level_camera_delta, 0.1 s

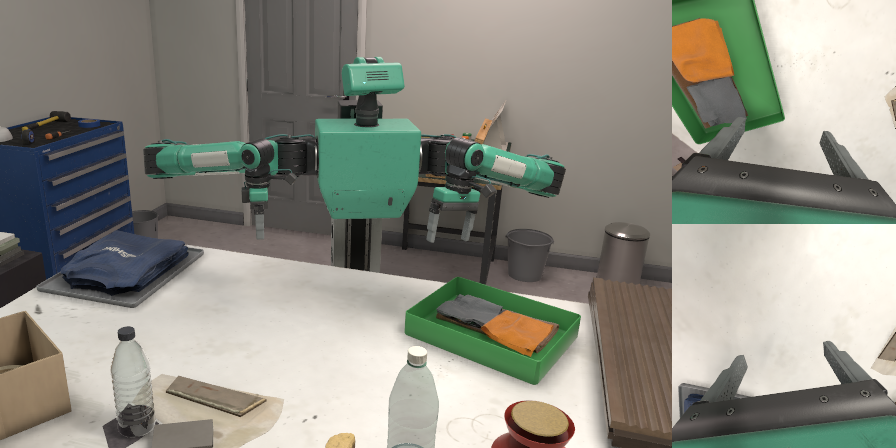R -199 619 1610, 1 100 1, 13 1 -99, 100. L 290 573 1450, -12 99 -7, -88 -14 -46, 99. Base. Camera 1687, 1 35 94, 100 -2 0

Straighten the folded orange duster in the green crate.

R502500501 L502501501 B500500500
